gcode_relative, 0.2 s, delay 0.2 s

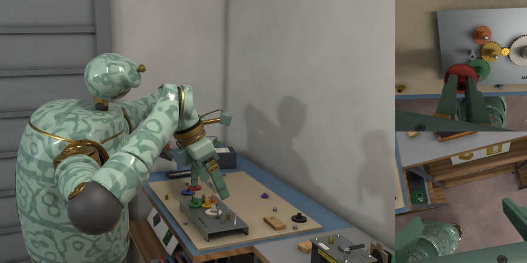R 399 -293 316, 39 14 -91, 34 -94 0, 110. L 354 244 122, 1 0 -100, 9 -100 0, 12. Base. Camera 361 -1271 680, 0 97 -24, 100 0 0

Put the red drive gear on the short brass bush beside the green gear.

T2 G91 G1 X-0.5 Y-0.3 Z-0.4 A0.0 B0.0 C0.0 S0.3
